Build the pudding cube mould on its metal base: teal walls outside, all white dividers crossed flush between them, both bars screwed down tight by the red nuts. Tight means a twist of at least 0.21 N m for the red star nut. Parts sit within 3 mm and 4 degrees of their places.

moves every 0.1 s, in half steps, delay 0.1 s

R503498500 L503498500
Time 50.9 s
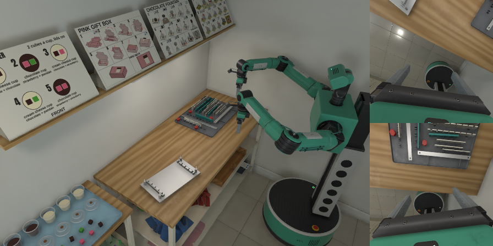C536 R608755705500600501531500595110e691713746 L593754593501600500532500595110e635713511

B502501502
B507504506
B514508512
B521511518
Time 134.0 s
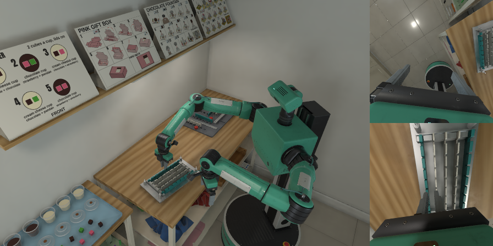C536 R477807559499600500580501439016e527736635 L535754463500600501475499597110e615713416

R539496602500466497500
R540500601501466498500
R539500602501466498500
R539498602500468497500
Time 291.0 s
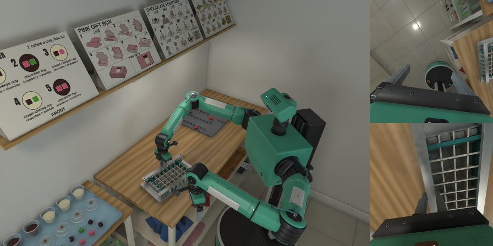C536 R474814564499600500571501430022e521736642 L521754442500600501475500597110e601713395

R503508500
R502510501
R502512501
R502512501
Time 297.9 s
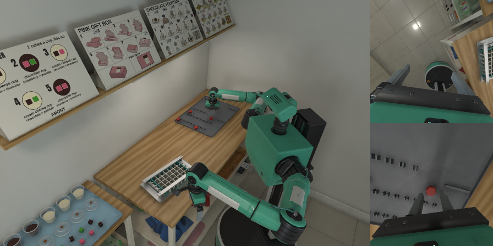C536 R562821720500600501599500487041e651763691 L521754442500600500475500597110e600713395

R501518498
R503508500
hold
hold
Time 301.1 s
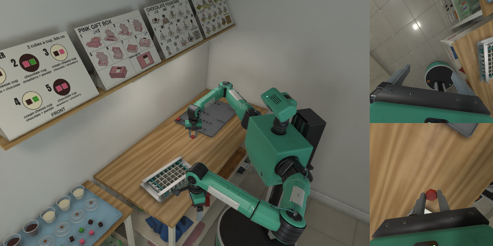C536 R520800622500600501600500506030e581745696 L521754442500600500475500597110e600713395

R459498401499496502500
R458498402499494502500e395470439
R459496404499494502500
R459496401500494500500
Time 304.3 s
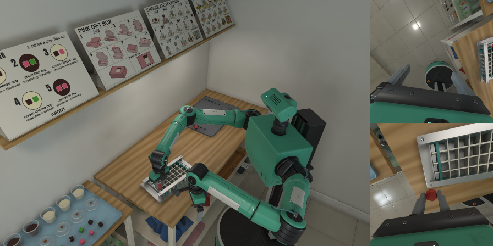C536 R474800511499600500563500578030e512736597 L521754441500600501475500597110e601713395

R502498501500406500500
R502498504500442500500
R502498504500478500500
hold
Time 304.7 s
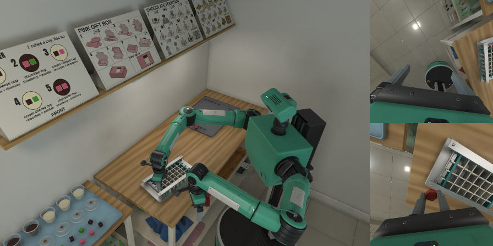C536 R474800511499600500513500599030e512738597 L521754441500600501475500597110e601713395

hold
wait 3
R502498504
hold
hold
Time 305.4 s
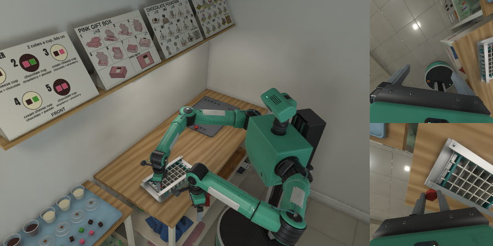C536 R474800512499600500512500599030e512738597 L521754441500600501475500597110e601713395

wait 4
R500512503
R499528504
R501536506
R502534504
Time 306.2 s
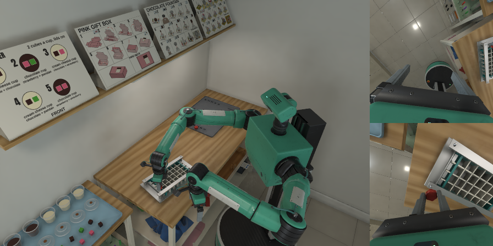C536 R473803512499600500512500599030e511739597 L521754441500600501475500597110e601713395

R502526501
R502520501
R503514502
R503510502
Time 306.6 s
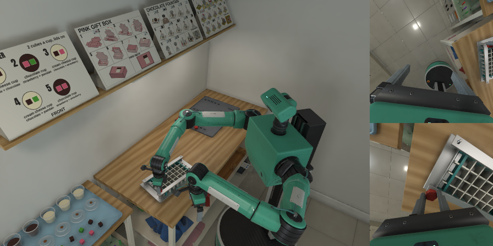C536 R473810512499600500512500599030e511743597 L521754441500600501475500597110e601713395

R500508503
R500508503
R503508502
R503506502
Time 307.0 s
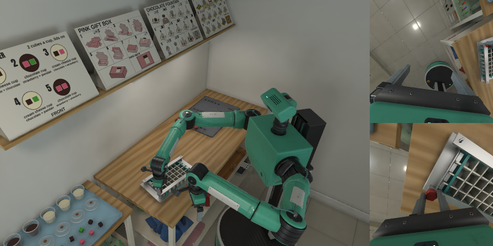C536 R473812512499600500512500599030e511744597 L521754441500600501475500597110e601713395

hold
hold
R502500504500542500500
R502500504500586500500e499498494
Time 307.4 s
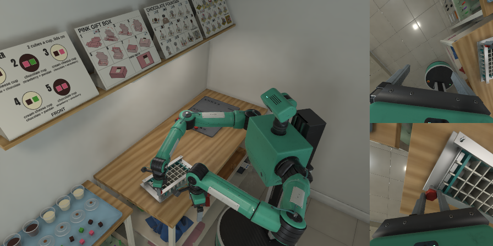C536 R473813512499600500512500599030e511744597 L521754441500600501475500597110e601713395

R502500504500602500500
R502500504500602500500
R502500504500602500500
R502500504500604500500
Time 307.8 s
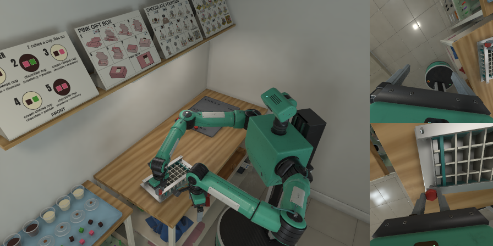C536 R473813512499600500574501568030e511743597 L521754441500600501475500597110e601713395

R502500504500604500500
R502500504500602500500e501496493
R502500504500602500500
R502500504500602500500
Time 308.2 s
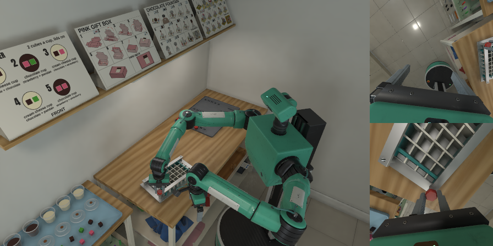C536 R473813512499600500600501496030e511743596 L521754441500600501475500597110e601713395

R502500504500604500500
R502500504500604500500
R502500504500604500500
R502500504500602500500
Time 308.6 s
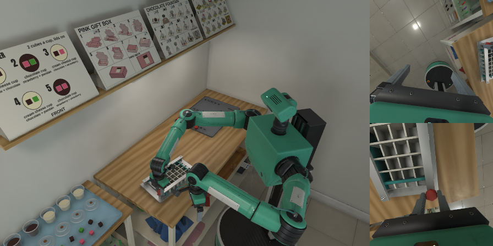C536 R473813512499600500568500427030e511742596 L521754441500600501475500597110e601713395

R502500504500604500500e501492493
R502500504500604500500
R502500504500602500500
R502500504500602500500
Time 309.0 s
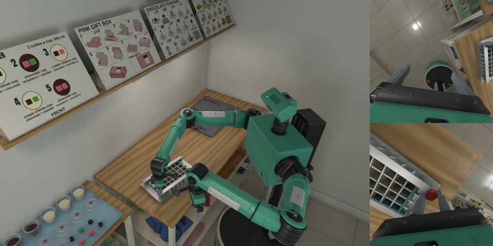C536 R473813512499600500496500400030e511740596 L521754441500600501475500597110e601713395

R502500504500604500500
R502500504500602500500
R502500504500604500500
R502500504500604500500
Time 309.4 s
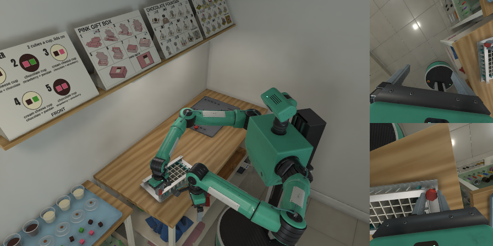C536 R473813512500600500427500432030e511739596 L521754441500600501475500597110e601713395

R502500504500602500500
R502500504500594500500
R502500504500558500500
R502500504500520500500
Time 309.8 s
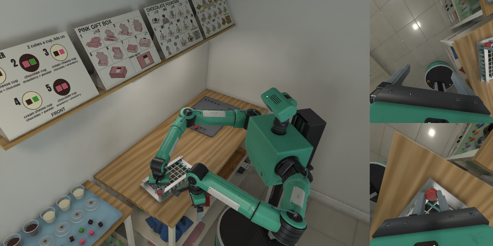C536 R473813512500600500400500501030e512738595 L521754441500600501475500597110e601713395

hold
hold
R502500504500500500510
hold
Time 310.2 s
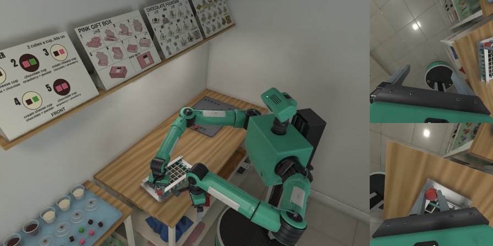C536 R473813512500600500401500511030e512738595 L521754441500600501475500597110e601713395

hold
hold
R502498501500492500500
R502498501500454500500
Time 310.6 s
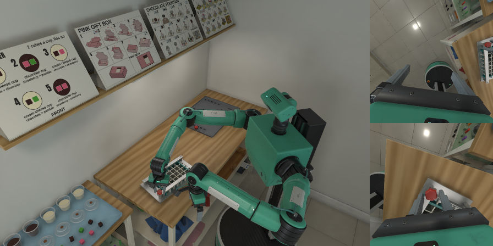C536 R473814512500600500401500511040e512738596 L521754441500600501475500597110e601713395

R502498501500414500500
R502498501500396500500
R503498502500396500500e501502496
R500498503499394502500
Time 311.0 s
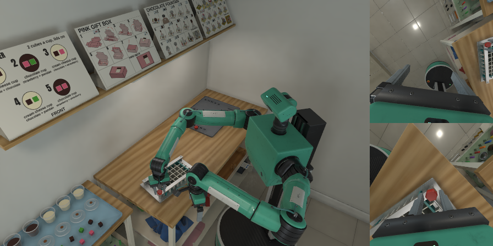C536 R473814512500600500409500458040e511739595 L521754441500600501475500597110e601713395

R502498501499394502500
R503498502500394500500
R502498504500394500500
R500498503500396500500
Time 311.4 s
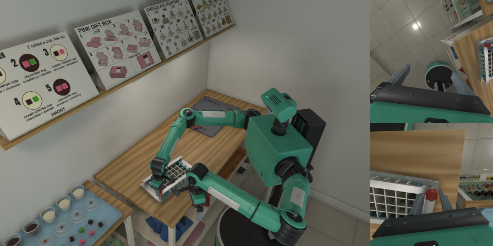C536 R474814512500600500468500405040e511740596 L521754441500600501475499597110e601713395

R502500501500394500500
R502498501500396500500
R502498501500394500500
R500498503500394500500
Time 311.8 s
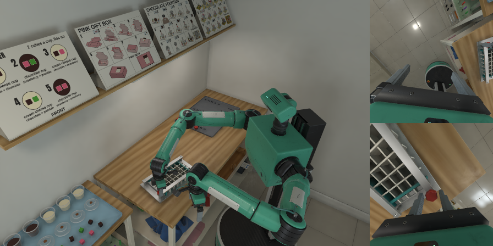C536 R473814512500600500545501411040e511742596 L521754441500600501475500597110e601713395

R503500502499394502500e500500497
R503498502499394502500
R502498501500394500500
R500498503501396498500
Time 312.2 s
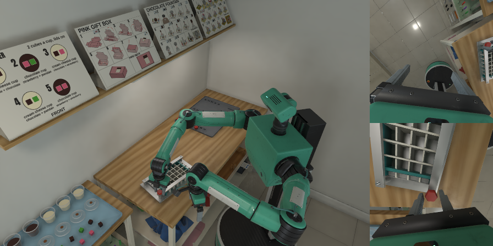C536 R474814512499600500596501471040e511742596 L521754441500600501475500597110e601713395

R502498501500394500500
R502498501500394500500
R503498502500394500500
R502498501500394500500
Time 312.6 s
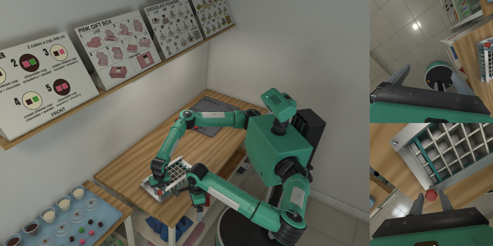C536 R473814512499600500587501549040e511743596 L521754441500600501475500597110e601713395

R500498503500394500500
R500498503500394500500
R503498502500394500500
R503498502500394500500e499504494
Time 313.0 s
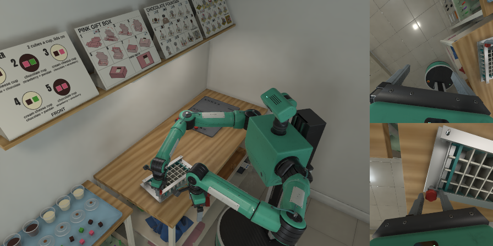C536 R473814512499600500525500597040e511745597 L521754441500600501475500597110e601713395

R502500501500402500500
R502498501500440500500
R502498501500478500500
hold
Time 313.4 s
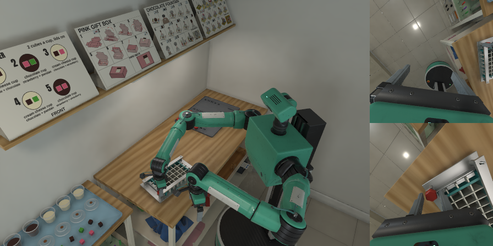C536 R473814512499600500460500592040e511745597 L521754441500600501475500597110e601713395

hold
R503498502500500500460
hold
hold
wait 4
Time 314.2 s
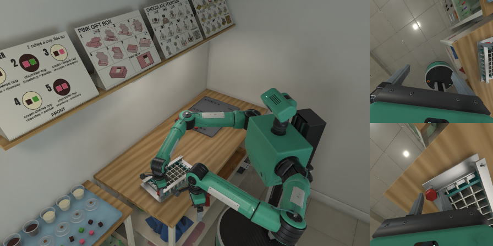C536 R474814512499600500459500591033e511745597 L521754441500600501475500597110e601713395

hold
R500498503500508500500
R500500503500546500500
R500500503500584500500
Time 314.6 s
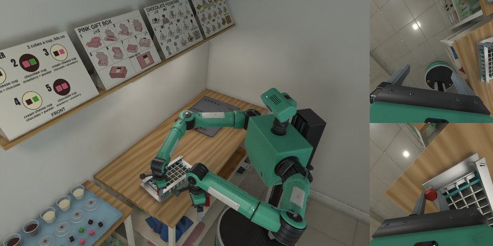C536 R474814512499600500461500592030e511745597 L521754441500600501475500597110e601713395

R500500503500602500500
R500500503500606500500e499496494
R500500503500606500500
R500500503500606500500
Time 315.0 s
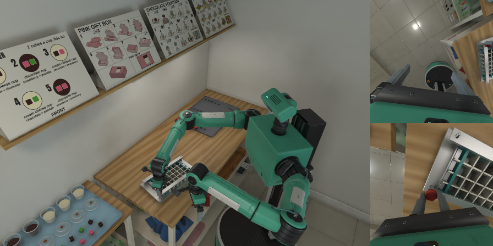C536 R474814512499600500530500595030e511744597 L521754441500600501475500597110e601713395

R502498504500606500500
R502498504500606500500
R502498504500606500500
R502498504500606500500
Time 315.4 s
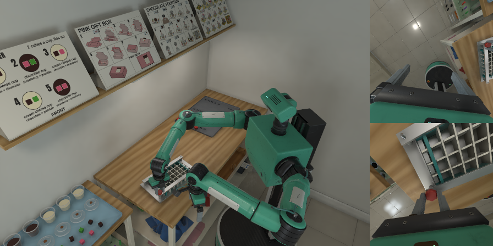C536 R473814512499600500590501544030e511744596 L521754441500600501475500597110e601713395

R502498504500604500500
R502498504500604500500e501492493
R502498504500606500500
R503498505500606500500
